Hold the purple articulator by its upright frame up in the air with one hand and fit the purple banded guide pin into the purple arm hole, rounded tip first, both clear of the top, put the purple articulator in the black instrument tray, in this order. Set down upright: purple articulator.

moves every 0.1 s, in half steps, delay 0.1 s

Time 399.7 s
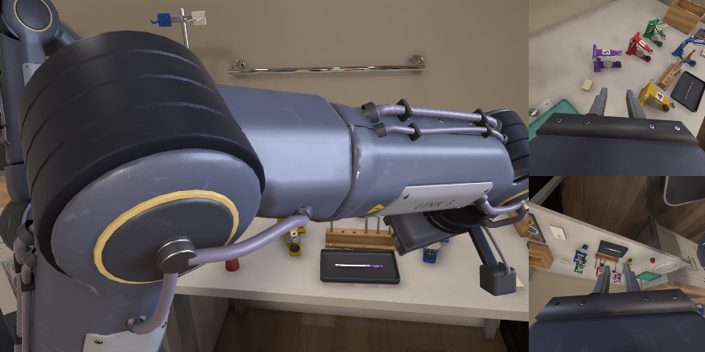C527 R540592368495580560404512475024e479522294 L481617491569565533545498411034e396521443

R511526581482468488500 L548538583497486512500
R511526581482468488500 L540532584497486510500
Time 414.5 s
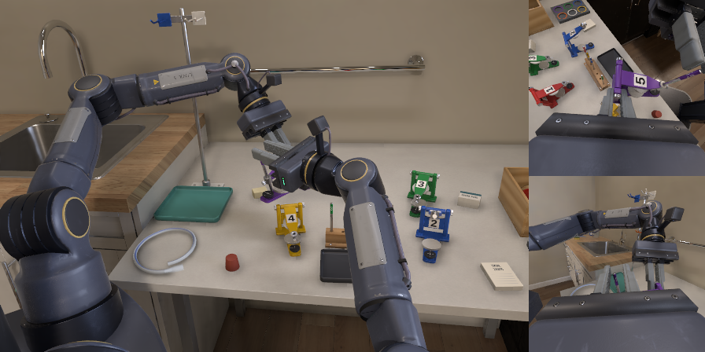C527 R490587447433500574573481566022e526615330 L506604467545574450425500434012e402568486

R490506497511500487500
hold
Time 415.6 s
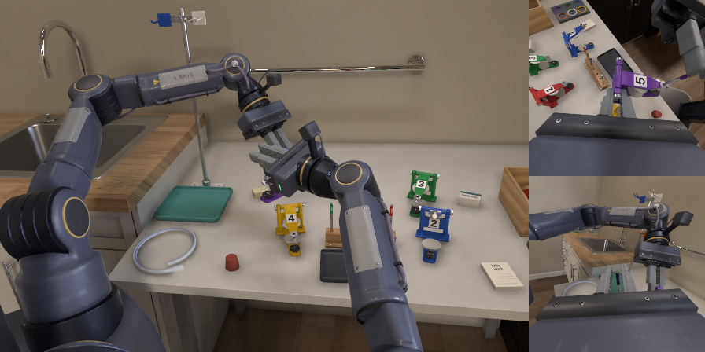C527 R489588447433500574571472564016e525616330 L506604467545574450425500434012e402568486

R498498496500500500497
hold
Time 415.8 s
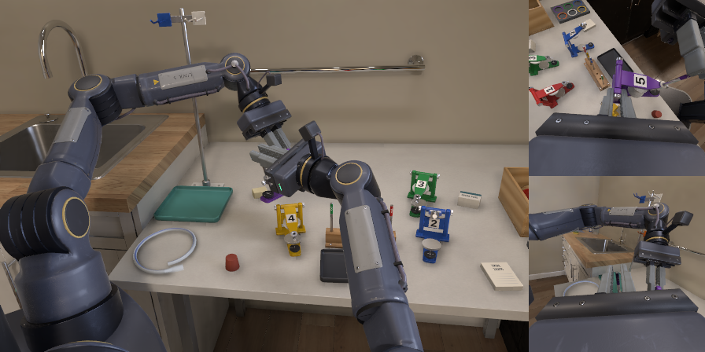C527 R489588447433500574571472564010e525616330 L506604467545574450425500434012e402568486

R500500496502500500497
hold
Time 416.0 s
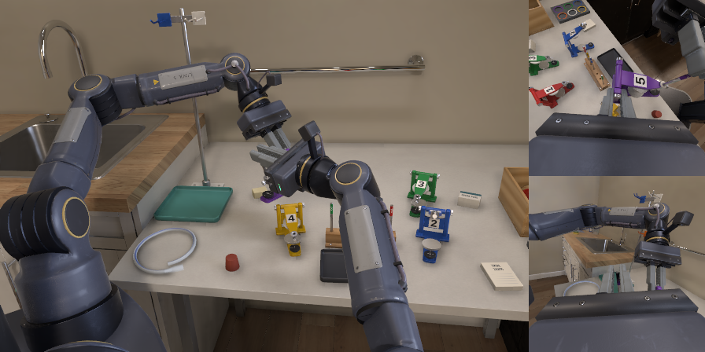C527 R489588447433500574572472564006e525616330 L506604467545574450425500434012e402568486

R498498496500500500500
hold
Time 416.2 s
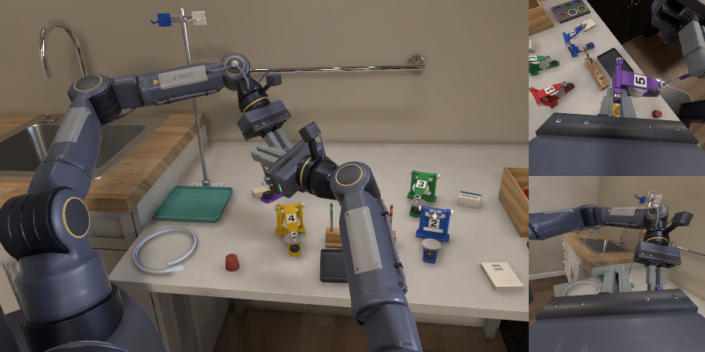C527 R489588447433500574571472564006e525617330 L506604467545574450425501434012e402567486

hold
R500498498500500500496
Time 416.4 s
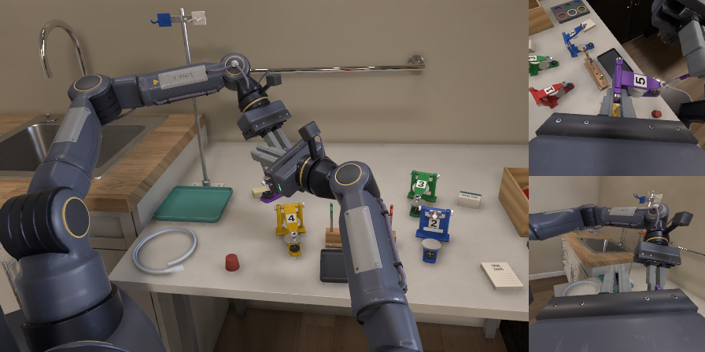C527 R489588447433500575572472564006e525616330 L506604467545574450425501434012e402567486

R500498498500500500497
hold
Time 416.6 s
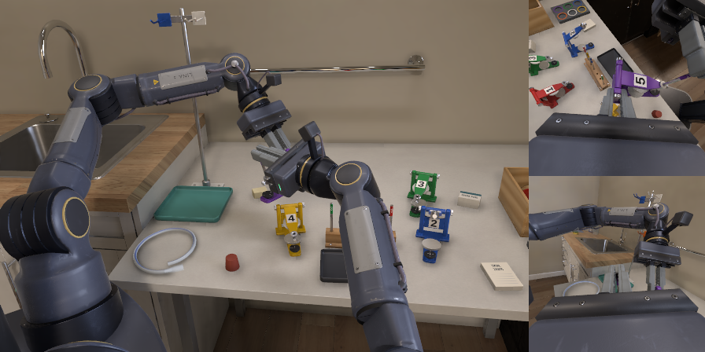C527 R489588447433500574572472564005e525616330 L506604467545574450425501434012e402568486

R498498496500500500509
hold
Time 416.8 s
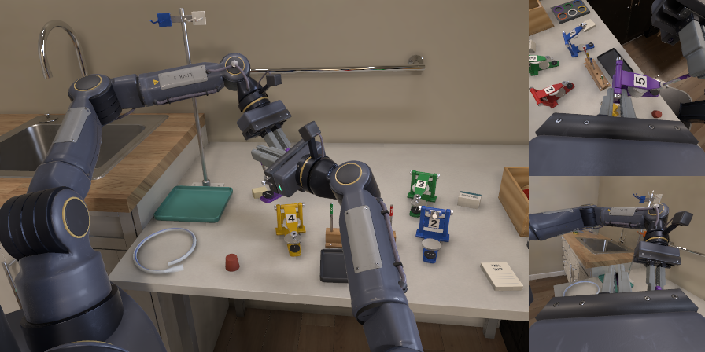C527 R489588447433500575572472564005e525616330 L506604467545574450425500434012e402568486

R498500496500500500509
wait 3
R502492498496500504509
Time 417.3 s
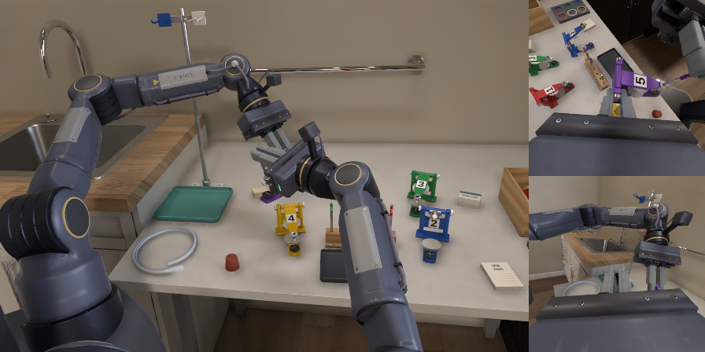C527 R489588447433500575572472564006e525616330 L506604467545574450425501434012e402568486

R504488500491500509500
R506484501489500511509
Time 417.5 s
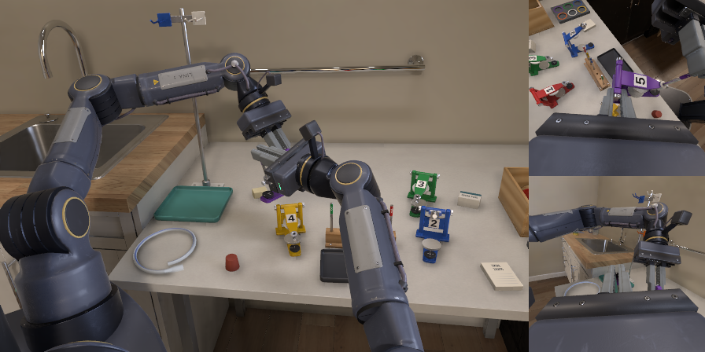C527 R489588447433500575572475565006e526616330 L506604467545574450425500434012e402568486

R506482501489500513500
R506482503489500513500
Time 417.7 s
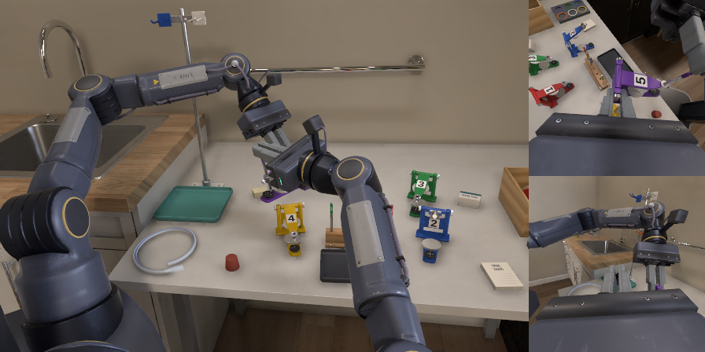C527 R490586447433500574573481566006e526614330 L506604467545574450425500434012e402568486

R504484504487500512500
R504484504487500512500
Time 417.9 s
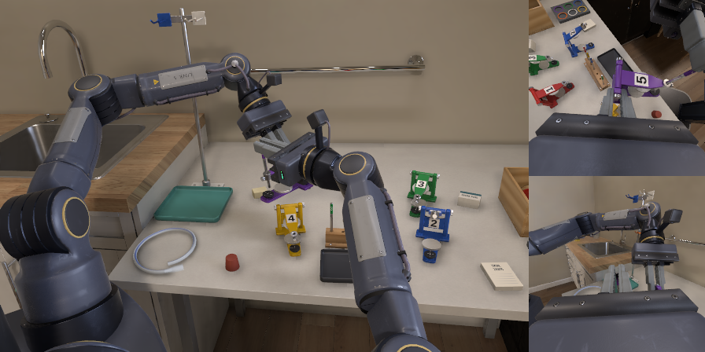C527 R490585448433500574574488566006e526612330 L506604467545574450425500434012e402567486

R506484503489500513500
R506484503489500513500
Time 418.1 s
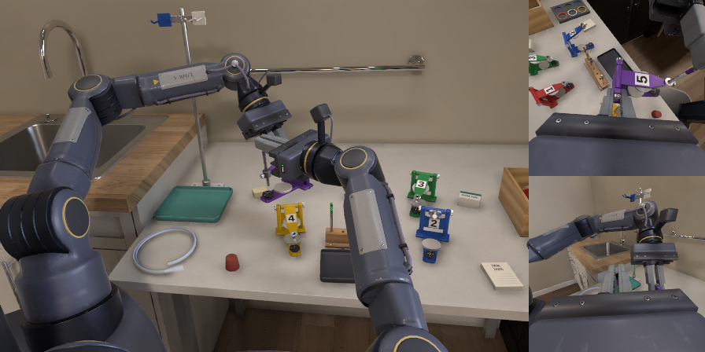C527 R491583448433501574574494567006e527610331 L506604467545574450425500434012e402568486

R506484503489500513500
R508484503489500513500
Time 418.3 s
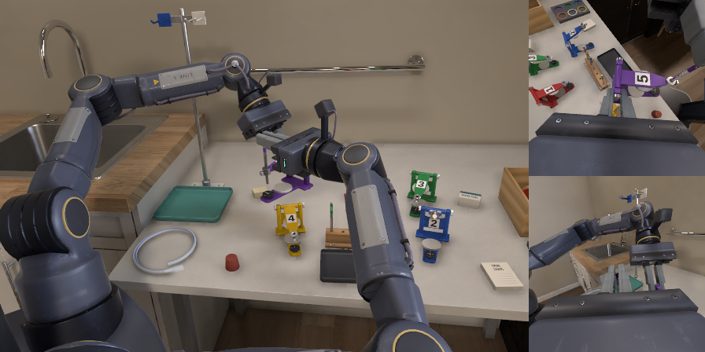C527 R492581449433501574574501567006e527608332 L506604467545574450425500434012e402568486

R506486503491500511500
R502492500498500502500
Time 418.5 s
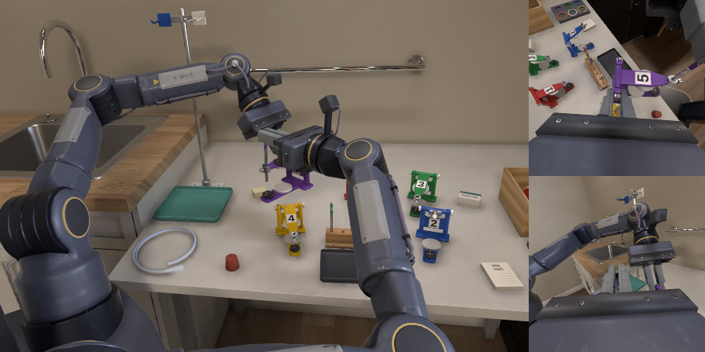C527 R493580450433500574574507567006e527606332 L506604467545574450425500434012e402567486

R495498493507500491500
R493500493
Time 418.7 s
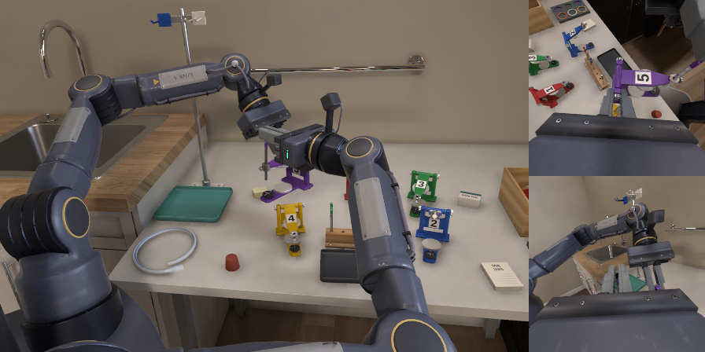C527 R493580450433500574574507567006e527606333 L506604467545574450425500434012e402567486

R495500495
R498504496502500500500
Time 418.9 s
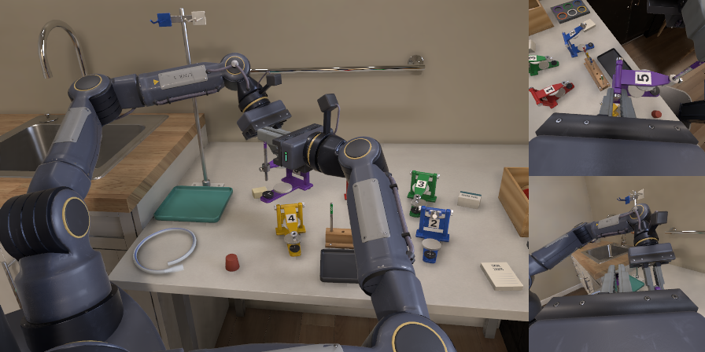C527 R492580450433501574574503567006e527606332 L506604467545574450425500434012e402567486

R498508496
R498510496502500498500
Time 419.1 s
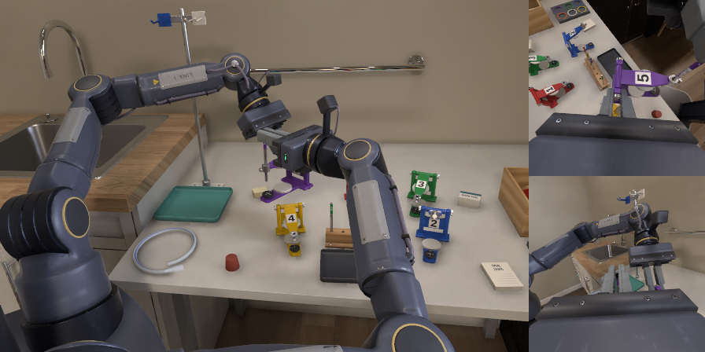C527 R492581450433500574574503567006e527607332 L506604467545574450425500434012e402567486

R497510494
R499510494502500498500
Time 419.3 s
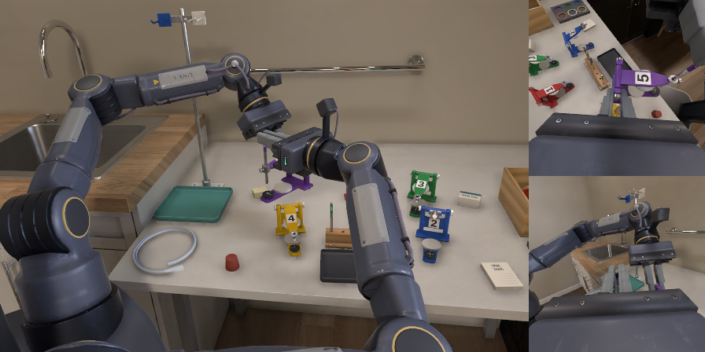C527 R492582449433500574574502567006e527607332 L506604467545574450425500434012e402568486

R500508496
R498510496
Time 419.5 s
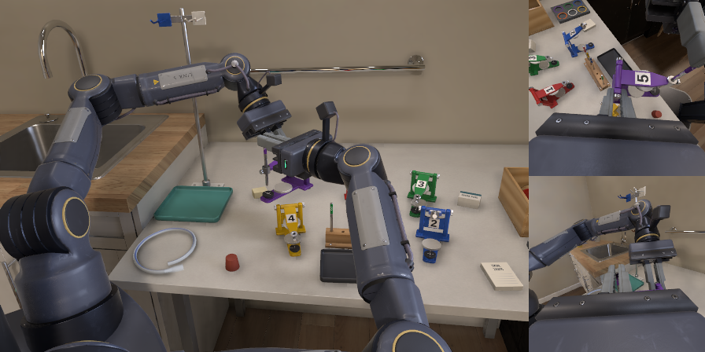C527 R492583449433500574574501567006e527608332 L506604467545574450425500434012e402568486

R498512496502500498500e496518504
R500512496502500498509
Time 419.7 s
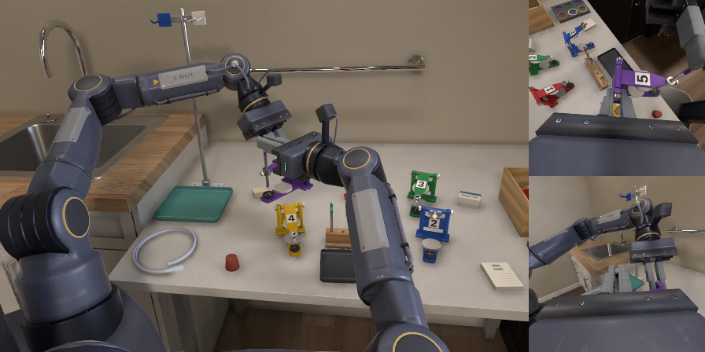C527 R492584449433500574574501567006e527609331 L506605467545574450425500433012e402567486

R502510498502500498509
R502510498500502498509
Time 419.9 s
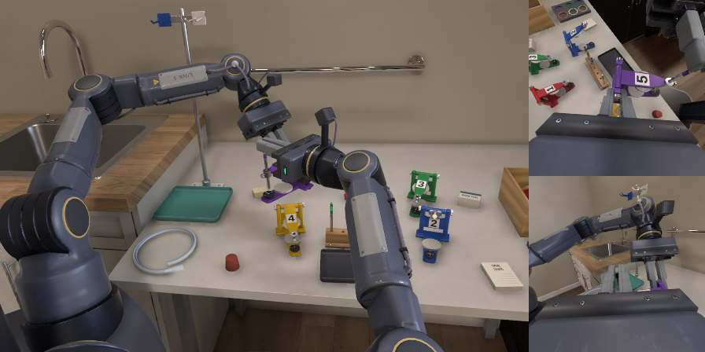C527 R492585449432500574574500568006e526611332 L506605467545574450426500433012e402567485

R502510500
R502508500500502500509
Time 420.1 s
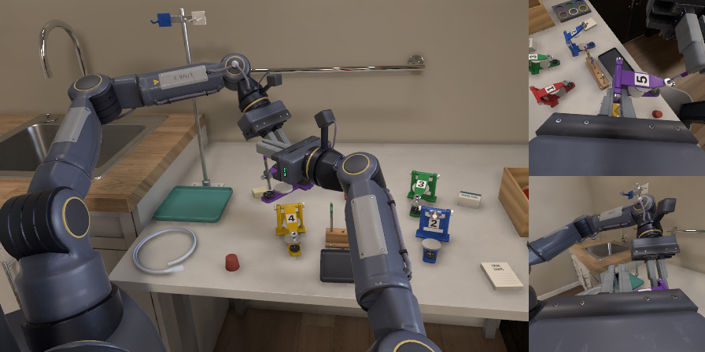C527 R491586449433501574574499567006e526612331 L507605467545574451426501433012e402567485

R504506500502502500509
R504502500500502498509
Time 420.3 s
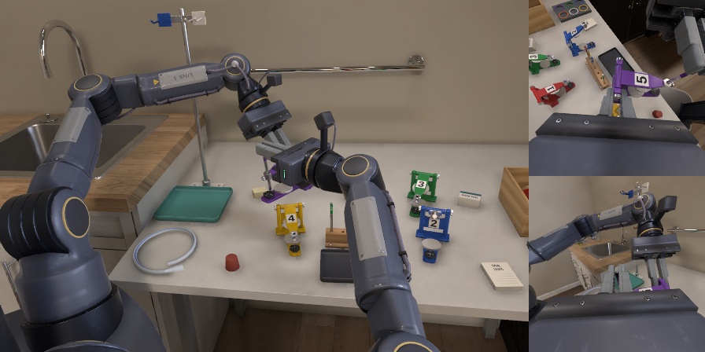C527 R491587449432500574574499568007e526612331 L507605468545574451426501433012e402567485

R504500500500502498509
hold
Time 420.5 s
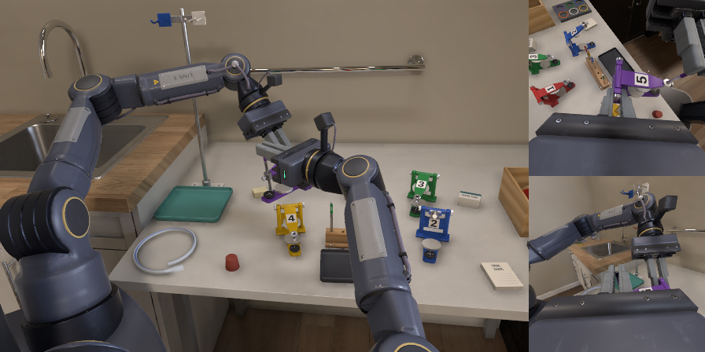C527 R491587449432501574574499568007e526613331 L507605467545574451426500433012e402567485

hold
R502496498504502496500
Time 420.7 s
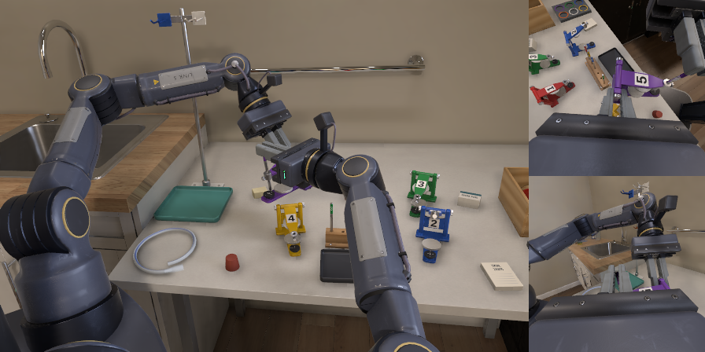C527 R491587449432500574574498568007e526613331 L507605467545574451426500433012e402567485

R500494496507502493500
R500492496509502491500
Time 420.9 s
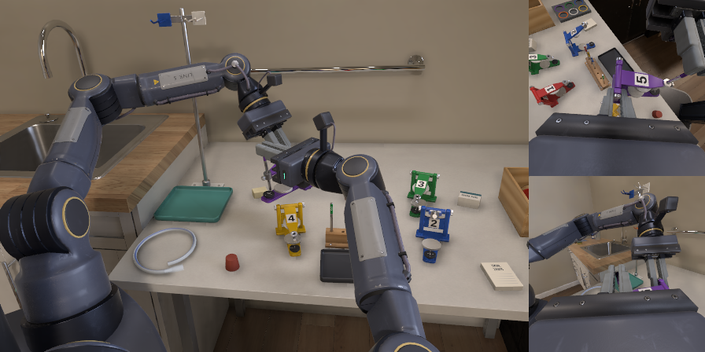C527 R491587448433500574574496567007e526613331 L506604467545574450426500433012e402567485

R498490496507502493500
R500488498500500500500
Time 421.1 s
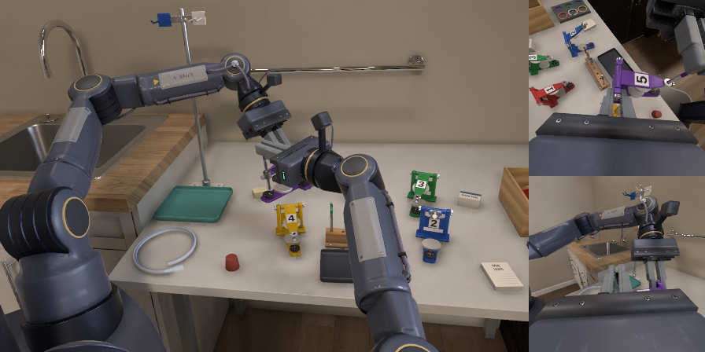C527 R491586448433500574574491567006e526613331 L506604467545574450425500433012e402567485

R502484500493500507500
R506484501489500511500
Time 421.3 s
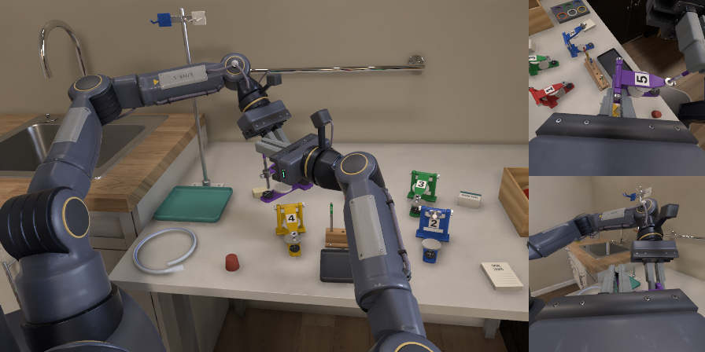C527 R491585448433500574574493567006e526612331 L506604467545574450425500434012e402567486

R506484503487500514500
R507484505487500514500
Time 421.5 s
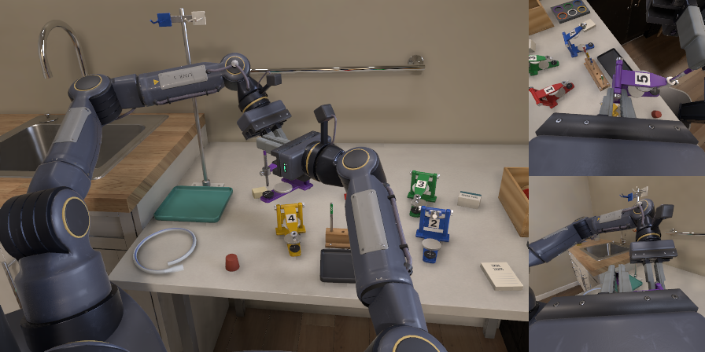C527 R492584449433501574574499567006e526610331 L506604467545574450425500434012e402567486

R504484504489500511500
R500492498498500502500
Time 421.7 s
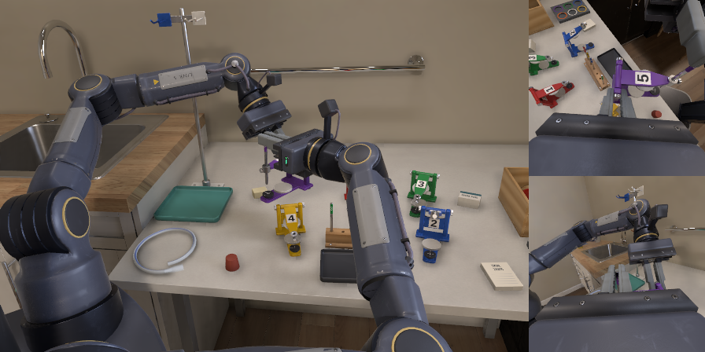C527 R493582450433501574574505567006e527608332 L506604467545574450425500434012e402567486

R495498493507500493500
R495500493507500493500
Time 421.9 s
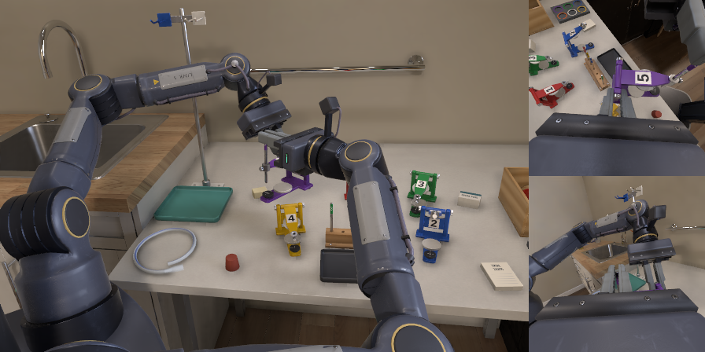C527 R493582450433501574574506567006e527607333 L506604467545574450425500434012e402568486

R497500494504500498500
R498502496
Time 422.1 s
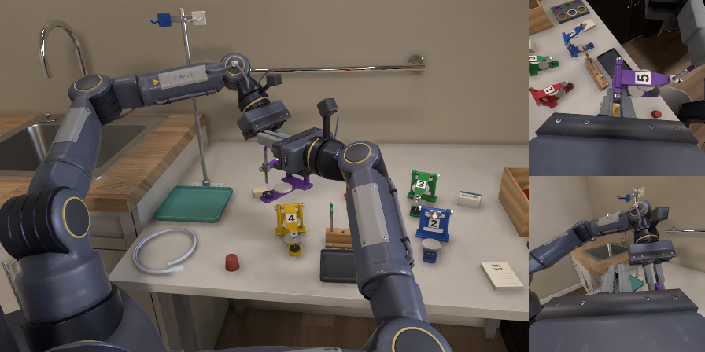C527 R492582449433501574574503567006e527608332 L506604467545574450425500434012e402568486

R498506496502500498500
R498510496
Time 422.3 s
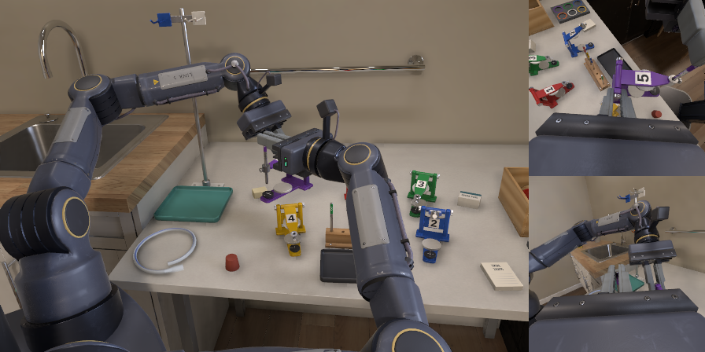C527 R492582449433500574574502567006e527608332 L506604467545574450425500434012e402567486

R498512496502500498500
R498510496
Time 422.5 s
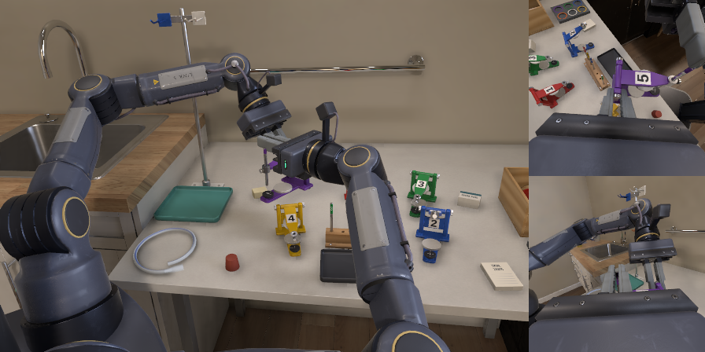C527 R492584449433501574574501567006e527609332 L506604467545574450425500434012e402567486

R498510496
R498508496502500498500
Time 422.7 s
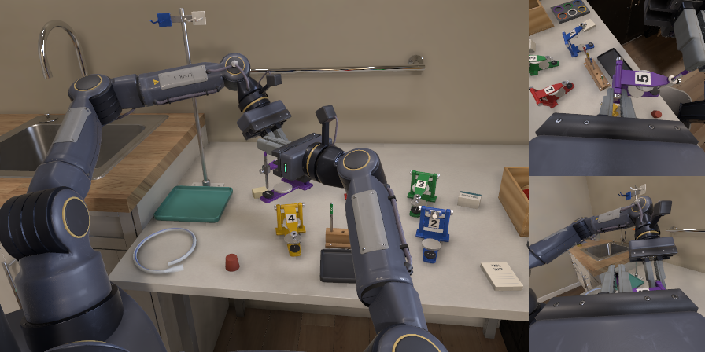C527 R492585449433501574574501567006e526610332 L506604467545574450425500434012e402568486

R500508496
R500508496
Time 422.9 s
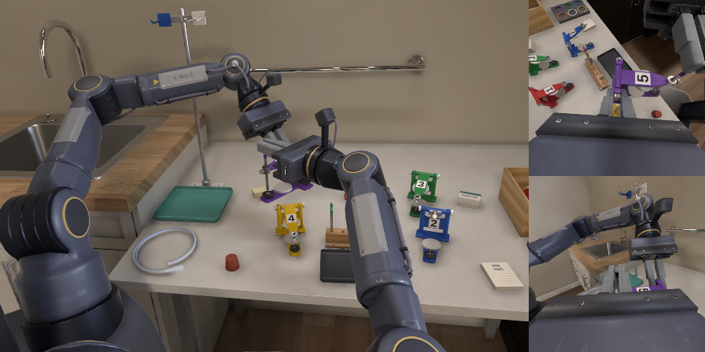C527 R492586449433501574574500567006e526611331 L506604467545574450425500434012e402568486

R500508496502500500500
R498504496
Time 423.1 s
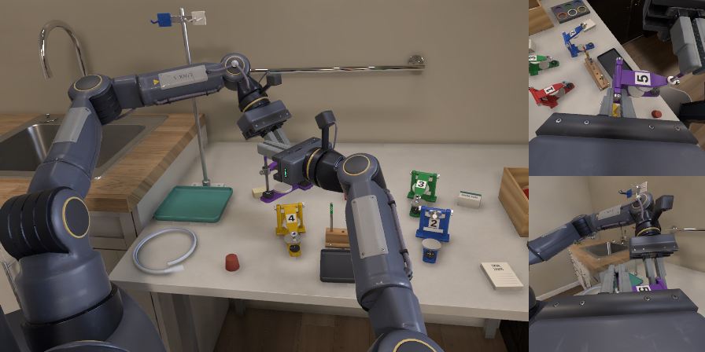C527 R492587449433501574574499567006e526611331 L506604467545574450425500434012e402568486

R500502496
hold
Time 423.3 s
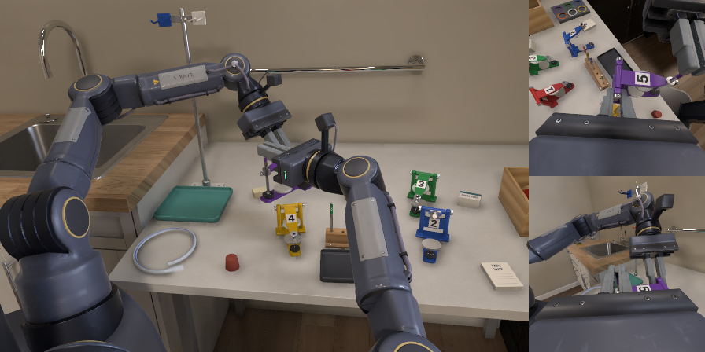C527 R492587449433500574574499567006e526612331 L506604467545574450425500434012e402567486

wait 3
R500498498500500500497
hold
R500496496502500500500
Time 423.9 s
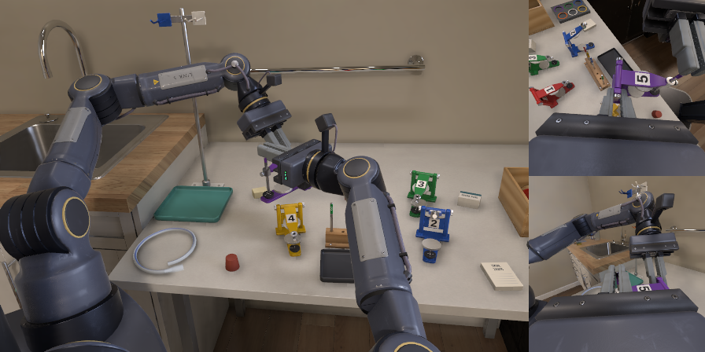C527 R492588449433500574574499567006e526612331 L506604467545574450425500434012e402567486

R499494494504500500508
R500490496500500502500
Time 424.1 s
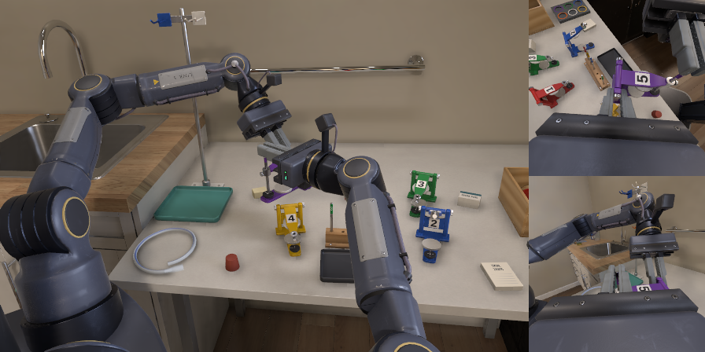C527 R492588449433500574574499567006e526612331 L506604467545574450425500434012e402567486

R502490498497500506508
R502492498496500504500
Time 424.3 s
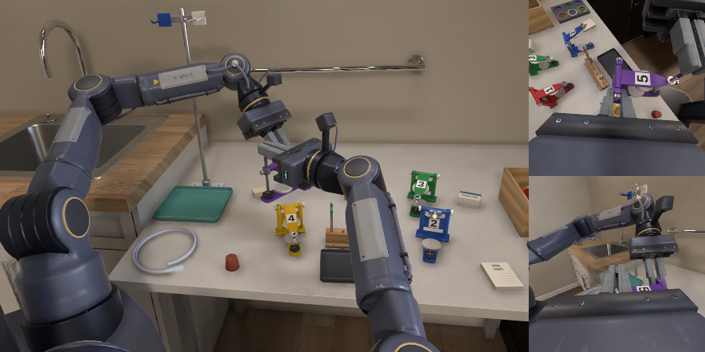C527 R492587449433499574574499567005e526612331 L506604467545574450425500434012e402567485

R500496498498500502508
hold
